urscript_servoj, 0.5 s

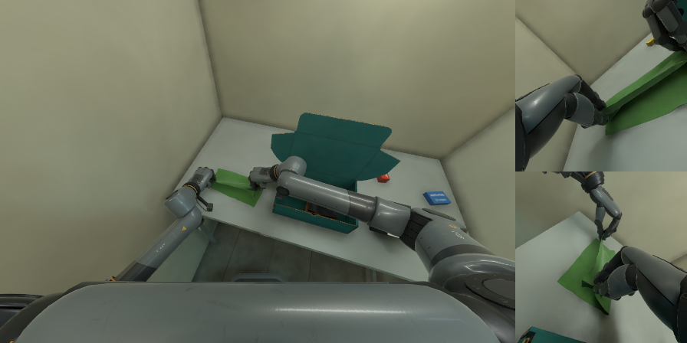R joints 31 42 -62 105 51 -38 -6, 495 7 43, 5 12 -99, 39 91 13, 0, tips 16 38 124, 24 52 125, 6 50 125, -14 43 56. L joints -11 34 -30 106 -20 -25 46, 529 199 47, 42 -5 -91, -88 23 -42, 0, tips 16 -39 124, 24 -51 125, 6 -49 125, -13 -48 121. Torso joints 754. Base. Head 0 54. Camera 123 0 679, 58 0 -81, 0 -100 0
servoj([0.5468, 0.7260, -1.0868, 1.8340, 0.8844, -0.6589, -0.0985]) # right
rq_move(255) # right
set_thumb([0.016, 0.038, 0.124]) # right
set_index([0.024, 0.052, 0.125]) # right
set_middle([0.006, 0.050, 0.125]) # right
set_ring([-0.014, 0.043, 0.056]) # right
servoj([-0.1846, 0.5883, -0.5161, 1.8455, -0.3466, -0.4330, 0.8053]) # left
rq_move(255) # left
set_thumb([0.016, -0.039, 0.124]) # left
set_index([0.024, -0.051, 0.125]) # left
set_middle([0.006, -0.049, 0.125]) # left
set_ring([-0.013, -0.048, 0.121]) # left
set_torso([0.754])
set_base([0.000, 0.000, 0.0000])
set_head([0.0013, 0.9487])

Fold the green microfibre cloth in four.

servoj([0.5554, 0.6750, -1.1164, 1.7741, 0.8871, -0.6362, -0.1309]) # right
set_thumb([0.019, 0.059, 0.116]) # right
set_index([0.023, 0.041, 0.121]) # right
set_middle([0.006, 0.041, 0.120]) # right
set_ring([-0.013, 0.043, 0.056]) # right
servoj([-0.2101, 0.5952, -0.4849, 1.7795, -0.3378, -0.2921, 0.8036]) # left
rq_move(254) # left
set_thumb([0.019, -0.056, 0.118]) # left
set_index([0.023, -0.041, 0.122]) # left
set_middle([0.006, -0.043, 0.122]) # left
